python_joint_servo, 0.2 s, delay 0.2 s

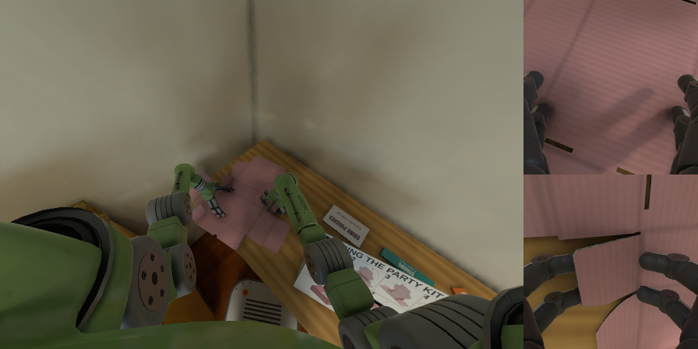R joints -23 -2 56 29 34 -89 -20, 511 21 20, 7 17 -98, 38 91 19, 50, tips 19 -33 132, 18 33 132, -18 33 132, -18 -33 132. L joints 28 15 49 1 67 -107 -4, 491 261 25, -3 -63 -78, -100 4 1, 126, tips 18 74 146, 18 -74 146, -18 -74 146, -18 75 146. Torso joints 797. Base. Camera 103 12 835, 59 10 -80, 16 -99 0
right.servo_j([-0.403, -0.035, 0.969, 0.499, 0.587, -1.546, -0.343])
right.gripper.move(0.050)
right.move_thumb(0.019, -0.033, 0.132)
right.move_index(0.018, 0.033, 0.132)
right.move_middle(-0.018, 0.033, 0.132)
right.move_ring(-0.018, -0.033, 0.132)
left.servo_j([0.488, 0.263, 0.858, 0.022, 1.167, -1.870, -0.066])
left.gripper.move(0.126)
left.move_thumb(0.018, 0.074, 0.146)
left.move_index(0.018, -0.074, 0.146)
left.move_middle(-0.018, -0.074, 0.146)
left.move_ring(-0.018, 0.075, 0.146)
torso.move(0.797)
base.move(0.000, 0.000, 0.000)

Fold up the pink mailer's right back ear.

right.servo_j([-0.441, 0.026, 0.994, 0.477, 0.627, -1.577, -0.292])
right.gripper.move(0.049)
right.move_thumb(0.019, -0.032, 0.131)
right.move_middle(-0.018, 0.034, 0.132)
right.move_ring(-0.018, -0.033, 0.131)
left.servo_j([0.490, 0.263, 0.823, 0.032, 1.171, -1.855, -0.103])
left.move_thumb(0.018, 0.073, 0.147)
left.move_index(0.018, -0.074, 0.147)
left.move_middle(-0.018, -0.053, 0.152)
left.move_ring(-0.018, 0.049, 0.153)
torso.move(0.796)
